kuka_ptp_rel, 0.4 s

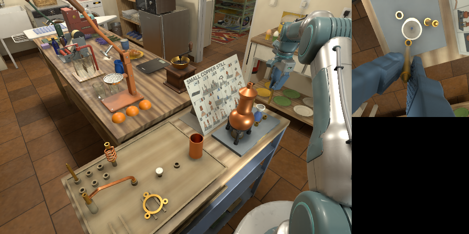R joints 64 61 49 0 71 67, 354 -667 222, 0 1 -100, 75 -66 -1, 11. Torso joints 312. Base. Camera 148 234 738, 52 -55 -66, -74 -67 -3

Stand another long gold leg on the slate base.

PTP_REL {A1 0.57, A2 5.17, A3 -0.51, A4 0.14, A5 -4.56, A6 0.22}
GRIP(0.0)
